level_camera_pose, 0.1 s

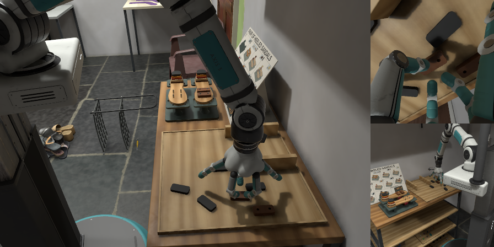R 130 593 542, 0 100 0, -7 0 -100, 28, tips 0 -20 143, 108 -35 134, 14 18 144, -14 19 144, -110 -36 132. Base. Camera 1442, -2 56 83, 100 4 0
R533648386500600500493500400028t500500500i500500500m500500500r500500500l500500500 B500500500

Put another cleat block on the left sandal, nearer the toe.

R533648386500600500493500400039t500493503i504498496m503504503r497504503l497499497
